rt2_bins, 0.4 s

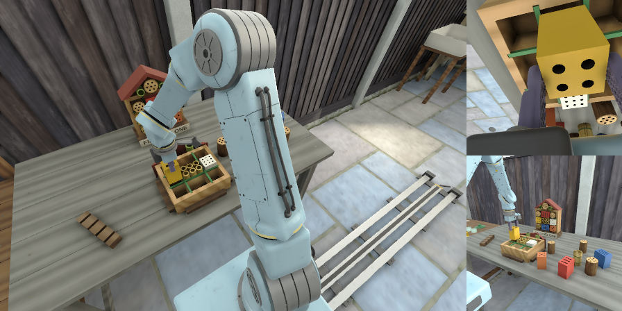R 499 73 160, 0 0 -100, 100 0 0, 47. Base. Camera 7 143 716, 57 -35 -74, -53 -85 0

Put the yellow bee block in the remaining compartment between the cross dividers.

0 128 128 125 128 128 128 126 128 128 128
